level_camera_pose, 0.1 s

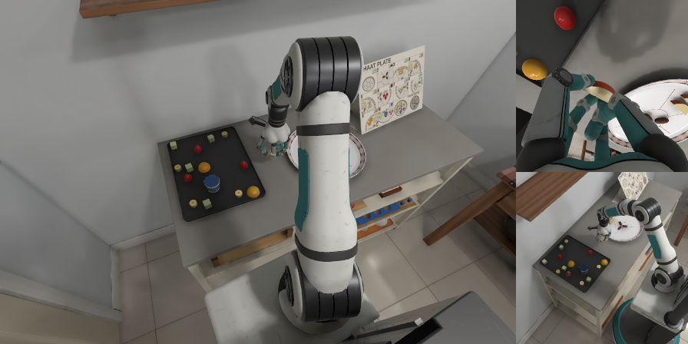R 65 708 650, 0 100 -1, 99 0 15, 37, tips 0 -32 146, -20 7 93, 20 27 146, -8 12 147, -13 -4 147. Base. Camera 1639, 0 79 61, 100 0 0
R516677412500600499599500515037t500500500i500500500m500500500r500500500l500500500 B500500500

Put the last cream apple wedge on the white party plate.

R528677420500600500599500513022t500506497m494494497r503497498l505500498
